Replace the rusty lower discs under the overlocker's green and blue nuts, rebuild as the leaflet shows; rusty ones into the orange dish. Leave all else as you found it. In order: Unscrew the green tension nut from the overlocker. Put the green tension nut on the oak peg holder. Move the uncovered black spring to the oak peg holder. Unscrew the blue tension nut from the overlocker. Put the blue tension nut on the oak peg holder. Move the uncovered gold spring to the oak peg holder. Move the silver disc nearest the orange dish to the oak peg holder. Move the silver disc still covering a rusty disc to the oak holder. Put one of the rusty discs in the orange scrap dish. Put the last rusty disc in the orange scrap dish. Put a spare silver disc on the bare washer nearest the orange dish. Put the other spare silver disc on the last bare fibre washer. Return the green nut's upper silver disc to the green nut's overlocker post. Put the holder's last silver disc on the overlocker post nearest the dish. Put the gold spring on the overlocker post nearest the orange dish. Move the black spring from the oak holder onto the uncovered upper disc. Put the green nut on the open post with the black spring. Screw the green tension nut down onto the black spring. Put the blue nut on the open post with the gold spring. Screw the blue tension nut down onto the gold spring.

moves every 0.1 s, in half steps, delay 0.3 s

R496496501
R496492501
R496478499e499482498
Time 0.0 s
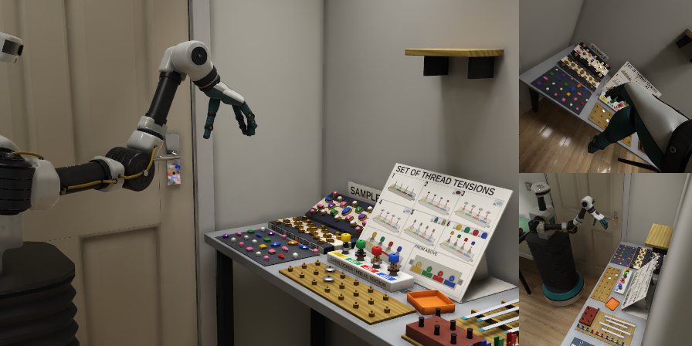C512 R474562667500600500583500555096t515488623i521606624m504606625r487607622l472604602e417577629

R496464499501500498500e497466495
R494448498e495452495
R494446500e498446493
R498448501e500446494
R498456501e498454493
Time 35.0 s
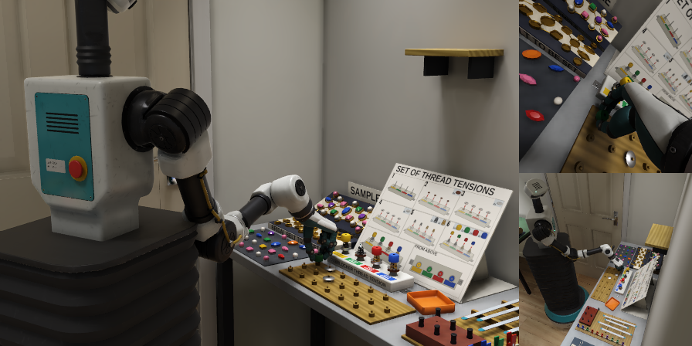C512 R534647671500600500586500551018t515529625i524561626m506563625r490542556l478542551e467609594

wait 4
R498498499
hold
hold
Rt500506499i500496499m500498500
R498496499t500501500i500499500m500499500
Rt500498500i500502500m500502500
R498492499t500496500i499504500m500504500
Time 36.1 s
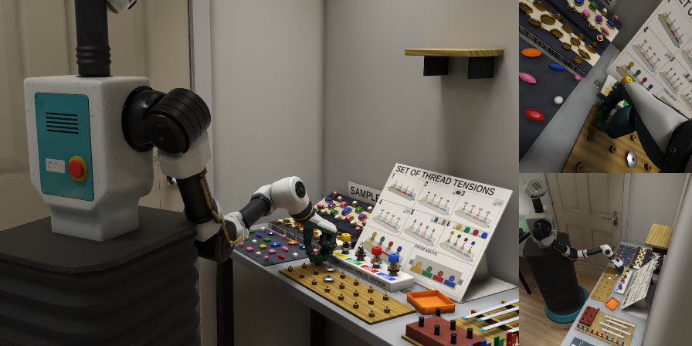C512 R534648671500600500586500551018t515529625i524561626m506563625r490542556l478542551e468609594

R496476498t500493499i500510499m500509499r500499502l500499501
R498456499t500495499i500509499m500506499r500497503l501498505
R510436498t500498500i500505500m500503500r500498506l500499504
R526426496r500499504l501498504
R555428489t500501500i500499500r500500503l501499504
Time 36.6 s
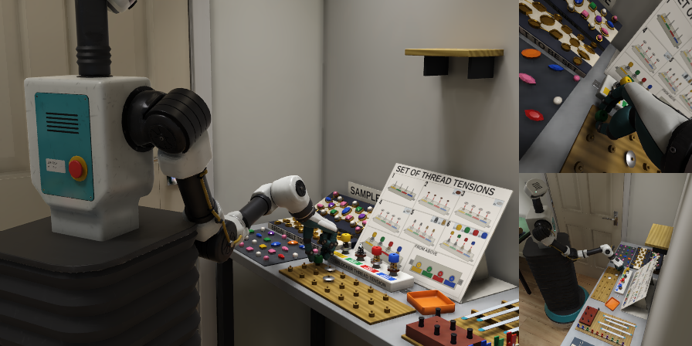C512 R535645671500600500586500551031t515523624i524569626m506569625r490542557l478541551e468609595

R581444483r500500502l501499504
R591466480r500500502
R586488483r500500502
R565508486r500500502
R541522491
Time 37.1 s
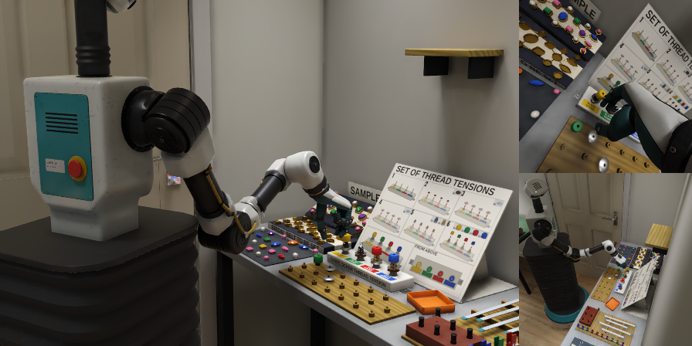C512 R549629669500600500586500551033t515523624i524571625m506570625r490540563l479539558e482604596

R518536495r500500501
R503542497
R498536499
R498522499
hold
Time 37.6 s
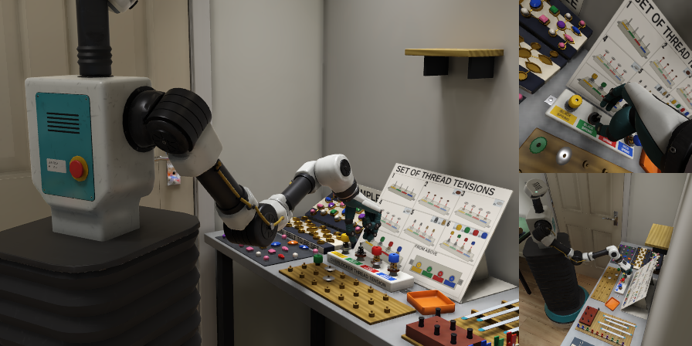C512 R562635666499600500586501551033t515523624i524571625m506570625r490540565l479539559e489603594

R496500498
hold
hold
hold
hold
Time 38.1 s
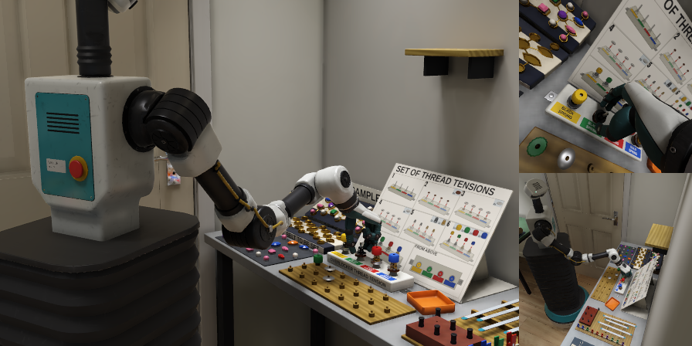C512 R562640666500600500586500551033t515523624i524571625m506570625r490540566l479539559e489603594

R497494501
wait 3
Rt500504500i500495500m500495500
hold
Rt500504500i500495500m500495500
Rt500504500i500495500m500495500
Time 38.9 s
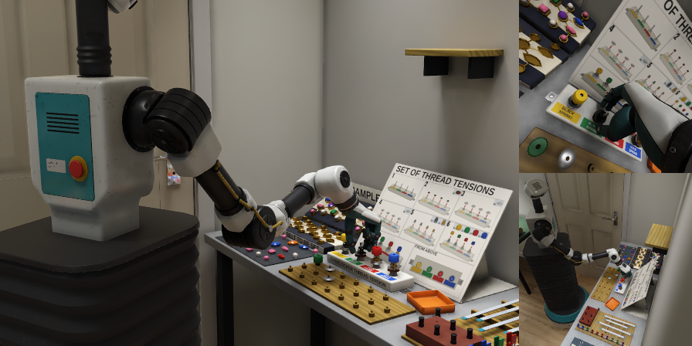C512 R562640666500600500586500551031t515523624i524570625m506569625r490540566l479539559e489603594

Rt500504500i500495500m500495500
Rt500504500i500495500m500495500
Rt500504500i500495500m500495500
Rt500504500i500495500m500495500
Rt500504500i500494500m500495500
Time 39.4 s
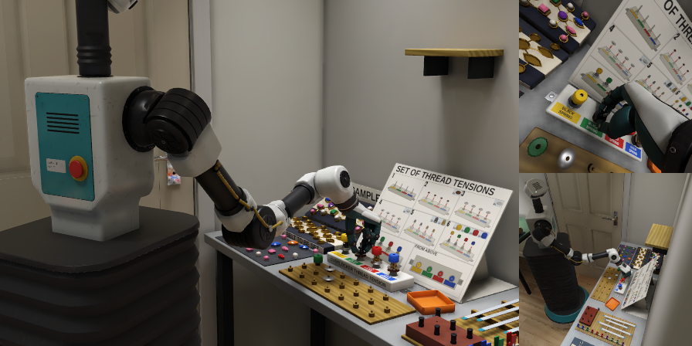C512 R562640666500600500586500551016t515530624i524561625m506561625r490540566l479539559e489603594

Rt500499500i500494500m500499500
Ri500494500m500500499
Rt500505499i499498499m500496498
Rt500507498i499498498r500501498l500501498
Rt500506499r500500497l500500498
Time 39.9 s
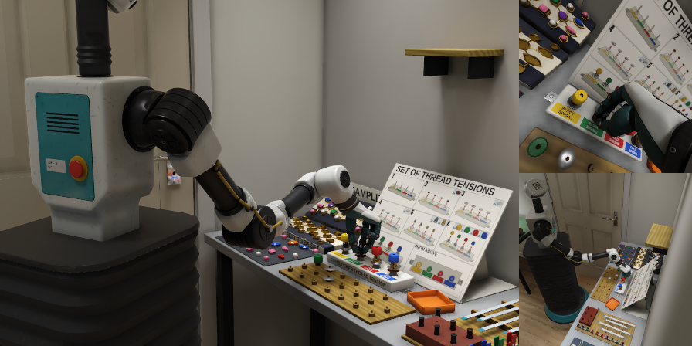C512 R562640666500600500586500551010t515531625i524554626m506558626r490540566l479539559e489603594

Rr500500497l500500497
Rr500501498l500501498
Rr500501498
hold
hold
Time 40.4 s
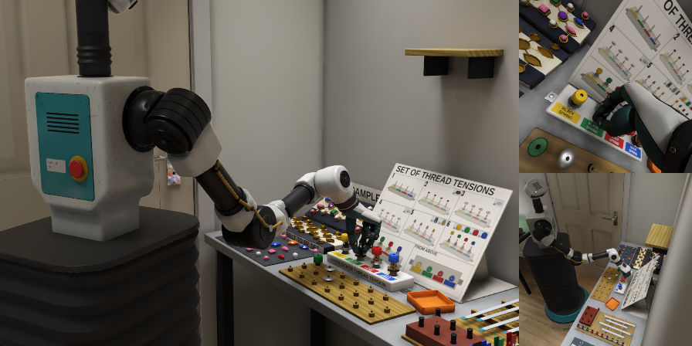C512 R562640666500600500586500551008t515533625i524555625m507557626r490541561l479540556e489603594

R498484499
R498470499
R498454499
R497446497
R494450484
R488464467
R485480439
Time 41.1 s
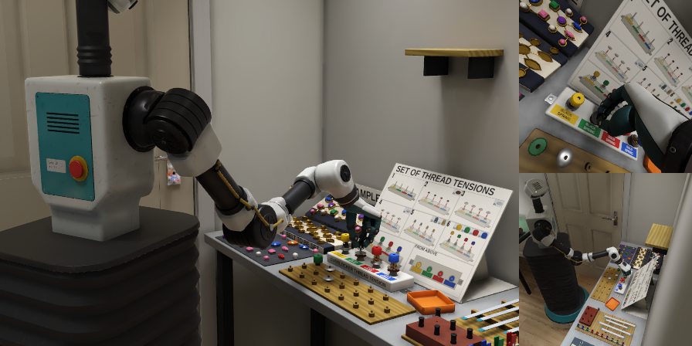C512 R562633666500600500586500551008t515533625i524555625m507557626r490541561l478540556e490602595

R481492418
R477512407
R476528409t500506498m499495498l500500499
R480544426r500501499
R484552445
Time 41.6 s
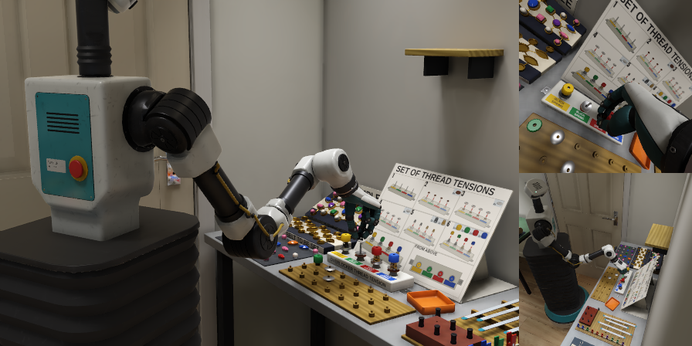C512 R560628654500600500586500551008t515533625i524555625m507557626r490541561l478540556e490608585

R490550467t499505499
R495542482
R496532494
R498518499i500499500
hold
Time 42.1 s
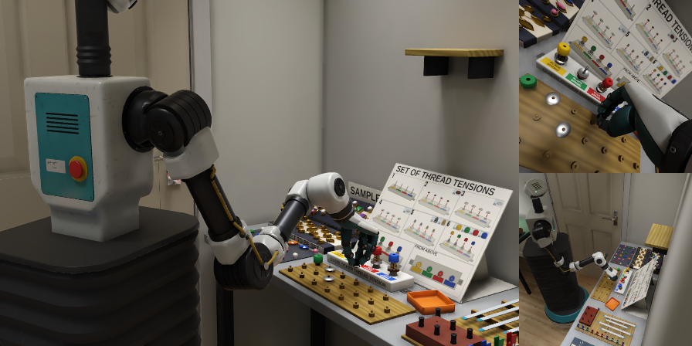C512 R555641636500600500586500551008t515532624i524554625m506556626r490542560l478540555e486617564

R498500499
hold
hold
R497500501
R499502502
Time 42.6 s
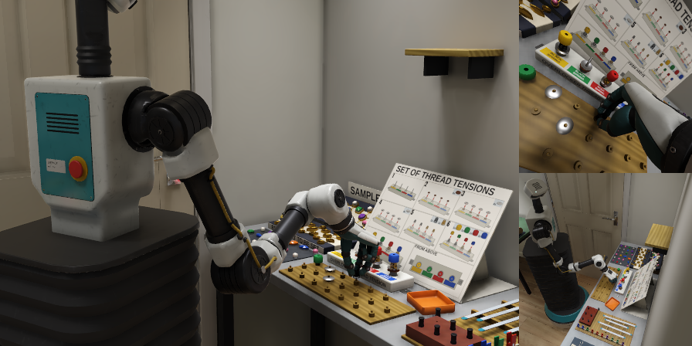C512 R555645635500600500586500551008t515532625i524554625m506556626r490542560l478540555e485617563

R499504502
hold
R497500501t500507498
R498502499
R498504499
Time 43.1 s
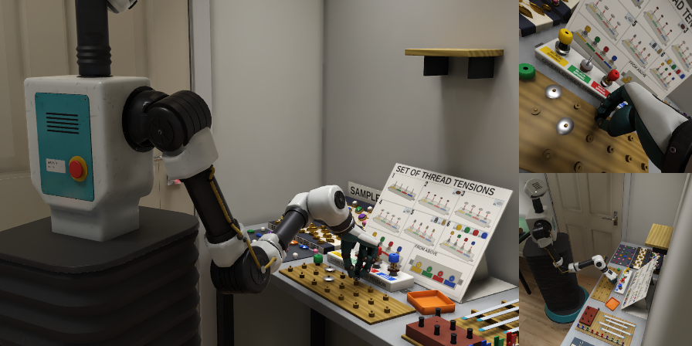C512 R555646636500600500586500551008t515532625i524554625m506556626r490542560l478540555e485617563

R498504499i499498499
hold
Rl501500499
Rm500495498r500500499
Rt499506499i500499500
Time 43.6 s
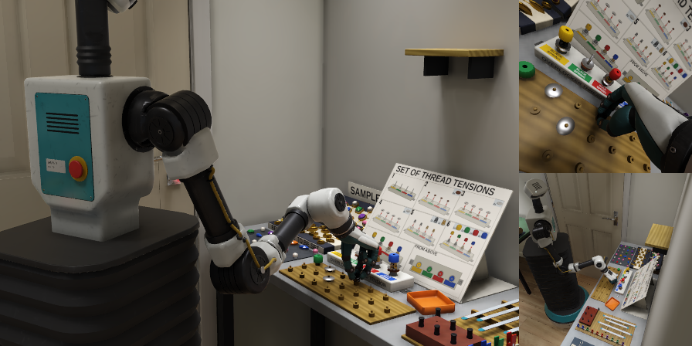C512 R556647636500600500586500551007t515533624i524554625m506557626r490542560l478540555e485617563

Rt499505499
Rr499500501l500500501
Rm500496498
R497500501
hold
hold
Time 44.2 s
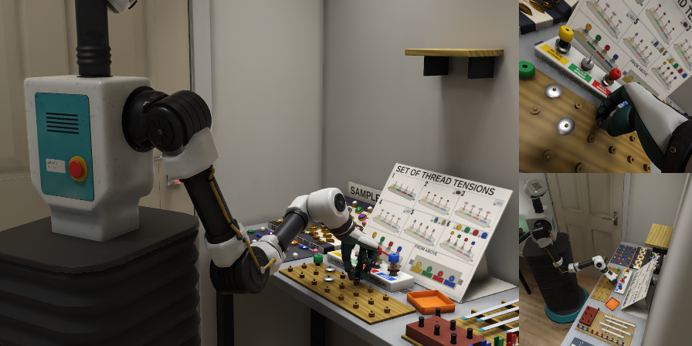C512 R555647636500600500586500551008t515533625i524554625m506556626r490542560l479540554e485617563

Rt500506498m500495498
Rt500507498r500500499l500500499
R498498499t500504499m500497499
Rt500500501i500501500m499500500r500500501l500500501
R498496499t500498500i500502500m500502500r500500501l500500501
Rt500496500i500505500m500504500
R498486499t500490499i500513500m500511499r500500501l501500501
R497466501t500490499i500514500m500513499r500499503l501500502
R504446502501506498500t500495500m500509500l500500502
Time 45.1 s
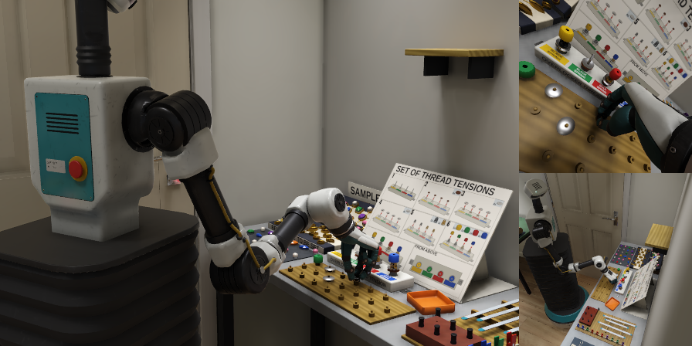C512 R555647636500600500586500551010t515531625i524555625m506558626r490542561l478540555e485617563

R512434503500514500500r500499503l500500502
R531430505500520500500r500500502
R558436507500524500500r500500502
R573454507500524500500l500500501
R575476508498522499500
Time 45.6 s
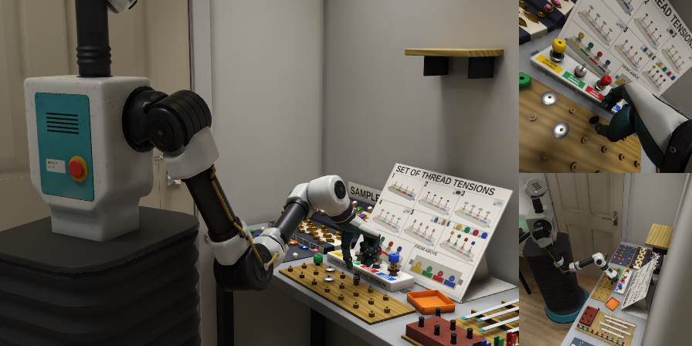C512 R557638636500600500589500546033t515522625i524570625m506571625r490540564l478540557e487616566

R565496506498522499500
R548510505501524498500l501499501
R527520503501518498500
R508528501
R498526499500502500500
